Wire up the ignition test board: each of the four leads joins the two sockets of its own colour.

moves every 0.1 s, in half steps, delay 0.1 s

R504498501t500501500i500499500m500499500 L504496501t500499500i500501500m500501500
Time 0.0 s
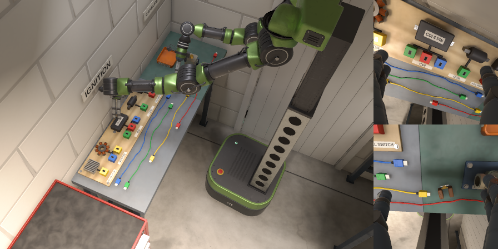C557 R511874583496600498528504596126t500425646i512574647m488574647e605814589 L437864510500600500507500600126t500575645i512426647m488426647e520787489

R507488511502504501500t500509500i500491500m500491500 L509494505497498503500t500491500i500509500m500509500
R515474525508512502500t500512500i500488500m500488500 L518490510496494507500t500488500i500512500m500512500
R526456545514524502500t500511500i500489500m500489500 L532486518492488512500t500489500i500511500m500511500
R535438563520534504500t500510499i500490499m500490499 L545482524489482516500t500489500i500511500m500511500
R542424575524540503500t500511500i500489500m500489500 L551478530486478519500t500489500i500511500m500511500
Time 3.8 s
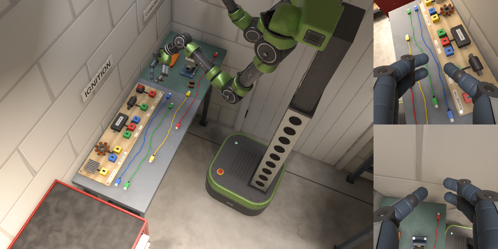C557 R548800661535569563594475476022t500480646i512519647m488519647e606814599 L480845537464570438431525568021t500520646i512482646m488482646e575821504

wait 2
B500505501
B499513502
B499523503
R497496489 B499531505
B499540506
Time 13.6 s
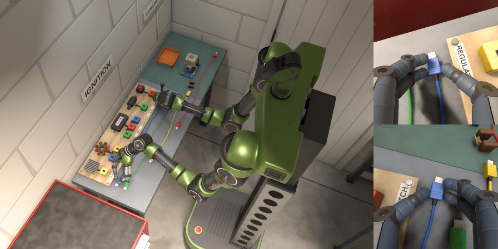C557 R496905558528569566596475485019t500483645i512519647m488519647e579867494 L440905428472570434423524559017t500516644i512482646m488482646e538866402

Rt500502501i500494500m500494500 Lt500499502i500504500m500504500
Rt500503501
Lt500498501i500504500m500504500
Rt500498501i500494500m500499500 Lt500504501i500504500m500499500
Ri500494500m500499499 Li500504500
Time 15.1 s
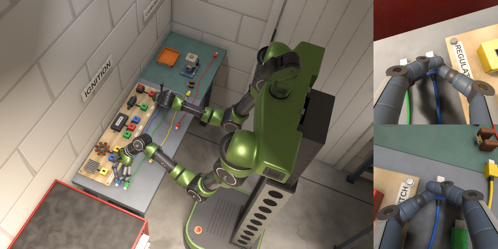C557 R495906558529569566596475485000t500492642i512496641m488519648e579867494 L440906428472570434423525559000t500508642i512503641m488481647e538866402

Lt500476486i500514492m500532485
Ri500499499 Lt500482491i500509495m500529487
Lt500487495i500505498m500525490
Lt500492498i500501500m500520493
Lm500519493
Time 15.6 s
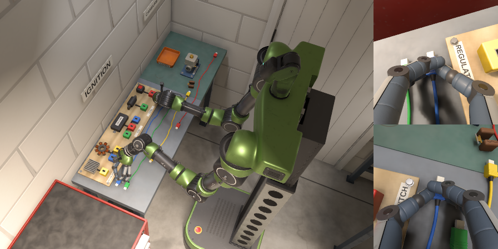C557 R495906558529569566596475485000t500490643i512497642m488518647e579867494 L440906428472570434423525559000t500508642i512504641m488481647e538866402

R501494498499500502500 L501496498502500501500t500490496
R499470496490500505500 L502470501509500497500
R497444491481498509500 L503444505522500490500
R491430481471498512500 L501428511534500485500
R482434470464498514500 L502432515539502482500
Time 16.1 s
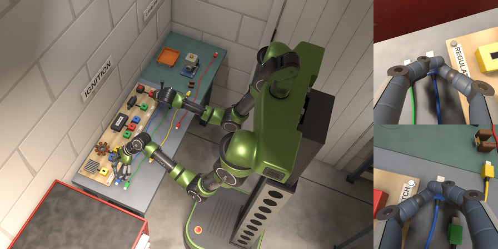C557 R495901557526574562596477487000t500490643i512497641m488518647e579867494 L440901428475575439423523560000t500509643i512503642m488481647e538866401

R473442456460498515500 L501442517541502481500
R466450446456498516500t500512495i500497498m500478490 L501452519541502481500
R462456438453498517500t500510496i500498499m500479491 L499456518541500481500
R461458436452498519500 L498460520544502480500
R461460434452498519500 L500462521544502480500
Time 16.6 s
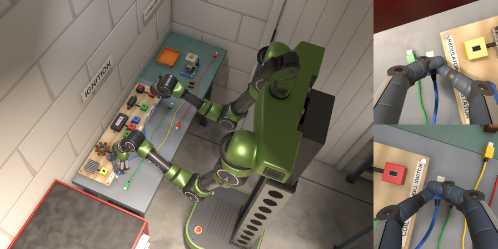C557 R489891547517591538599485494000t500490643i512497641m488518647e574866497 L440891433485592463426514566000t500509643i512503642m488481647e533865401

R461462436452498519500 L498464520546502480500
R458466437451498519500 L496468522544500480500
R458470439451498519500 L496472522544500480500
R458476444451498519500 L493476523544502478500
R459482450452498519500 L491480522546502478500
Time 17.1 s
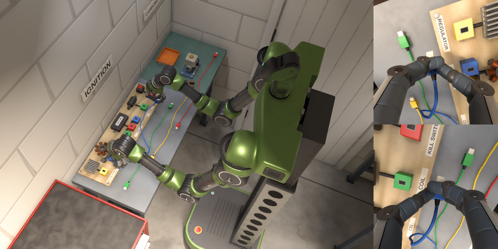C557 R480885534504600505600496498000t500490643i512497641m488518647e569864500 L440885438498600493428503570000t500509643i512503642m488481647e527863399

R458486454454498520500 L489484522546502478500
R457490456454500520500 L485488523548500479500
R456494460452500519500 L482494524548500479500
R455500461452498519500 L480498523546500480500i500503498m500520492
R452504465452498519500 L479504523546502480500
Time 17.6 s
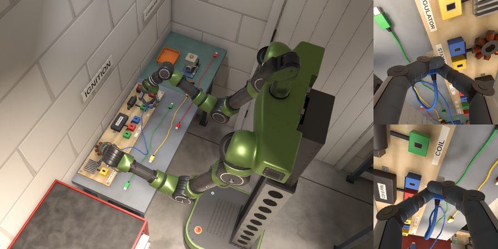C557 R470882524491596473600509498000t500490643i512497641m488518647e566862504 L437883444513596525429491570000t500509643i512503642m488481647e521861396

R451510469452498519500 L477508522544502480500
R451518475454498520500 L472518523544502480500
R453528484457500518500 L468526524543500482500
R457538497462500516500t500511496i500497499m500477490 L465538521539500482500
R463542506469500514500t500509497i500498499m500478490 L466542517533500487500
